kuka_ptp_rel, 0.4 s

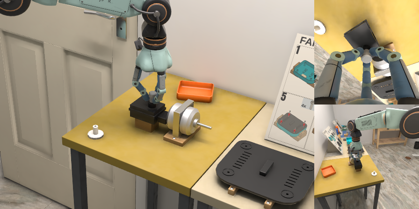R joints -47 54 43 -7 77 4, 447 496 956, -1 0 -100, 72 70 0, 14, tips 0 -15 147, 13 7 147, -13 7 147. Torso joints 254. Camera 1320 -379 1650, -60 62 -50, 70 71 3

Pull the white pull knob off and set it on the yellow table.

PTP_REL {A1 -0.04, A2 -0.19, A3 -0.27, A4 0.01, A5 0.44, A6 -0.02}
GRIP(0.0)
SET_thumb({thumb_x 0.0, thumb_y 10.5, thumb_z -7.1})
SET_index({index_x -12.7, index_y -8.0, index_z -10.3})
SET_middle({middle_x 13.1, middle_y -7.3, middle_z -9.6})
